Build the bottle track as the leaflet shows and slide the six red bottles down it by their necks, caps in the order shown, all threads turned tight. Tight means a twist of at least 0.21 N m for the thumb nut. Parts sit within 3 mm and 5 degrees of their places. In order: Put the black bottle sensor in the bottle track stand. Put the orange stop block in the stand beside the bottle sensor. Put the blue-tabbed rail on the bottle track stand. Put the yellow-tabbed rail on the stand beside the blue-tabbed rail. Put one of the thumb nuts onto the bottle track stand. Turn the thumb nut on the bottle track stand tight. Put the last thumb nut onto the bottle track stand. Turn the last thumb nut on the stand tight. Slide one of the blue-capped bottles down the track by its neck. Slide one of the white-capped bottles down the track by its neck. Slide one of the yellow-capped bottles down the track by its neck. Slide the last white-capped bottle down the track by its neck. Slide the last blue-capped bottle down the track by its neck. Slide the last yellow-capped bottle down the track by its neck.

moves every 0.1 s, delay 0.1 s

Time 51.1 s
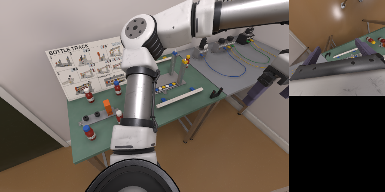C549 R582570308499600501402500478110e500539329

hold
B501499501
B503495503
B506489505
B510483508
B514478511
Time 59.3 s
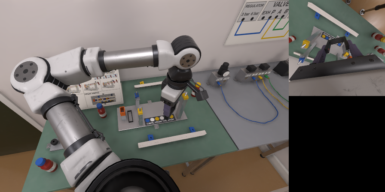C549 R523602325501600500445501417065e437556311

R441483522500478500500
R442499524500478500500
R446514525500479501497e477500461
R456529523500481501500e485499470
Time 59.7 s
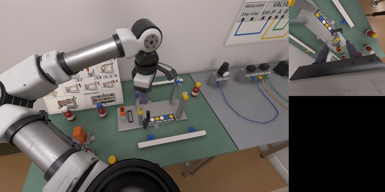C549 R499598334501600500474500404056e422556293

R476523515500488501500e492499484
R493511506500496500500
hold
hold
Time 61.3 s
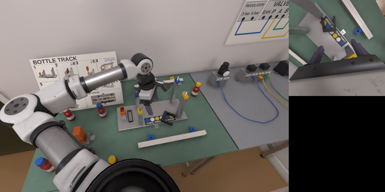C549 R513630344526596490468499405088e423576299

R530538508496509488500
R520527505498505493500
R510514503
R504505501500500499503
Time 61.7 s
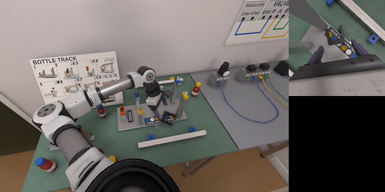C549 R525644347538591482457500410088e429592305

R500500500500500500500
hold
hold
hold
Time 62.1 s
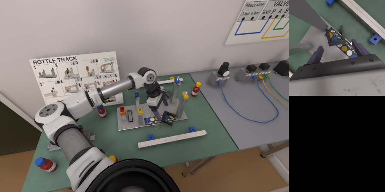C549 R525644347538591482457500410091e429593305

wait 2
R504507499
R507514498500501500500
R509518497
R508517497
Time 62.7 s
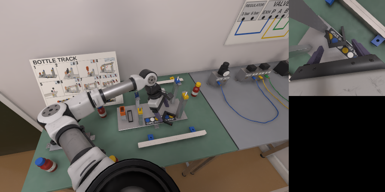C549 R527648346538591482456500410091e430594306

R507516497
R506514497
R504508498
hold
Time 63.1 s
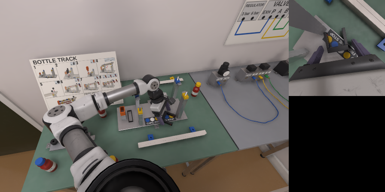C549 R530654345538591482456500410091e432598307

hold
R499500500500500500465
hold
hold
hold
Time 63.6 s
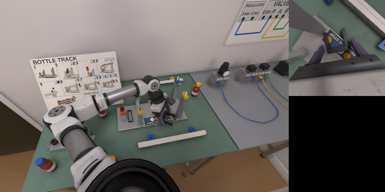C549 R530654345538591482456500410078e432598307

hold
hold
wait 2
R497496500500503500500
R494492501500508500500
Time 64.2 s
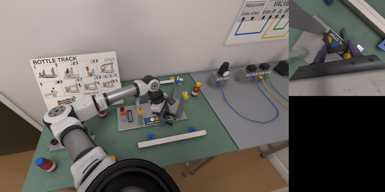C549 R529654345538591481455500411065e432598307

R491493500500515500500
R489497499500522500500
R489499499500525500500
R489500500500525500500
